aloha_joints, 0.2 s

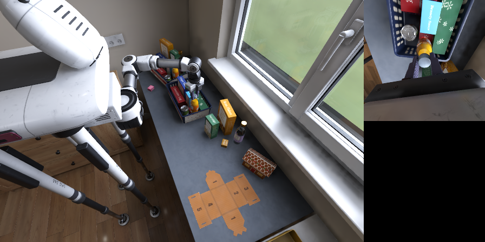R joints -88 95 85 118 83 92 33, 615 206 188, 0 -1 -100, 89 45 -1, 28. Torso joints 638. Base. Camera 382 -534 921, 11 61 -78, 97 -25 -6
[-1.540, 1.653, 1.475, 2.056, 1.444, 1.611, 0.583, 0.26, 0.638, 0.000, 0.000, 0.000]

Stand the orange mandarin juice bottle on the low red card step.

[-1.540, 1.641, 1.496, 2.059, 1.464, 1.598, 0.583, 0.18, 0.638, 0.000, 0.000, 0.000]
